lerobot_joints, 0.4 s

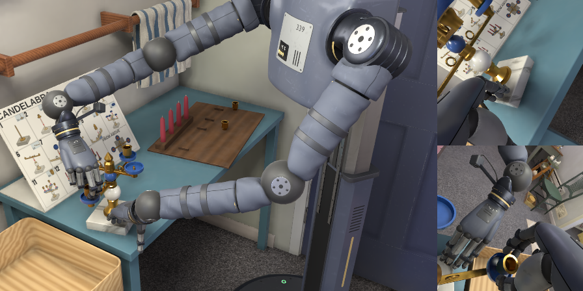R joints 63 14 -65 36 98 -78 -92, 615 -104 184, 0 0 -100, -24 97 0, 32, tips 15 23 125, 24 70 125, 6 71 126, -10 40 66, -21 39 59. L joints 31 1 -43 51 65 -47 -74, 526 -67 37, 12 -14 -98, -13 98 -16, 96, tips 15 12 123, 21 -106 124, 4 -107 125, -13 -107 122, -28 -104 102. Torso joints 848. Base. Camera 735 935 882, -36 -79 -49, -91 40 3
{"right_j1.pos": 62.8, "right_j2.pos": 13.8, "right_j3.pos": -64.7, "right_j4.pos": 36.3, "right_j5.pos": 97.8, "right_j6.pos": -77.8, "right_j7.pos": -92.4, "right_grip.pos": 34, "right_thumb_x.pos": 15.2, "right_thumb_y.pos": 23.1, "right_thumb_z.pos": 124.9, "right_index_x.pos": 23.7, "right_index_y.pos": 70.1, "right_index_z.pos": 125.4, "right_middle_x.pos": 5.8, "right_middle_y.pos": 70.8, "right_middle_z.pos": 125.7, "right_ring_x.pos": -9.9, "right_ring_y.pos": 40.0, "right_ring_z.pos": 66.3, "right_little_x.pos": -21.3, "right_little_y.pos": 38.7, "right_little_z.pos": 59.3, "left_j1.pos": 30.7, "left_j2.pos": 0.8, "left_j3.pos": -42.6, "left_j4.pos": 50.7, "left_j5.pos": 65.0, "left_j6.pos": -46.9, "left_j7.pos": -74.0, "left_grip.pos": 100, "left_thumb_x.pos": 15.0, "left_thumb_y.pos": 12.1, "left_thumb_z.pos": 123.0, "left_index_x.pos": 20.9, "left_index_y.pos": -106.1, "left_index_z.pos": 124.0, "left_middle_x.pos": 3.7, "left_middle_y.pos": -106.7, "left_middle_z.pos": 124.9, "left_ring_x.pos": -12.6, "left_ring_y.pos": -106.9, "left_ring_z.pos": 121.5, "left_little_x.pos": -28.2, "left_little_y.pos": -104.4, "left_little_z.pos": 102.2, "t1.pos": 848.1, "forward.pos": 0.0, "left.pos": 0.0, "turn_left.pos": 0.0}

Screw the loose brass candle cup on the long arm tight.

{"right_j1.pos": 63.4, "right_j2.pos": 12.5, "right_j3.pos": -64.5, "right_j4.pos": 33.5, "right_j5.pos": 98.1, "right_j6.pos": -78.7, "right_j7.pos": -94.0, "right_grip.pos": 21, "right_thumb_x.pos": 15.2, "right_thumb_y.pos": 30.1, "right_thumb_z.pos": 124.9, "right_index_x.pos": 23.7, "right_index_y.pos": 65.1, "right_index_z.pos": 125.4, "right_middle_x.pos": 6.8, "right_middle_y.pos": 64.8, "right_middle_z.pos": 125.7, "right_ring_x.pos": -9.9, "right_ring_y.pos": 40.0, "right_ring_z.pos": 66.4, "right_little_x.pos": -20.6, "right_little_y.pos": 38.8, "right_little_z.pos": 58.8, "left_j1.pos": 30.7, "left_j2.pos": 0.8, "left_j3.pos": -42.6, "left_j4.pos": 50.7, "left_j5.pos": 64.9, "left_j6.pos": -46.9, "left_j7.pos": -73.9, "left_grip.pos": 100, "left_thumb_x.pos": 15.0, "left_thumb_y.pos": 12.0, "left_thumb_z.pos": 123.1, "left_index_x.pos": 20.8, "left_index_y.pos": -105.1, "left_index_z.pos": 123.9, "left_middle_x.pos": 3.9, "left_middle_y.pos": -106.1, "left_middle_z.pos": 125.7, "left_ring_x.pos": -12.6, "left_ring_y.pos": -106.9, "left_ring_z.pos": 121.5, "left_little_x.pos": -28.2, "left_little_y.pos": -104.4, "left_little_z.pos": 102.2, "t1.pos": 848.1, "forward.pos": 0.0, "left.pos": -0.1, "turn_left.pos": 0.0}
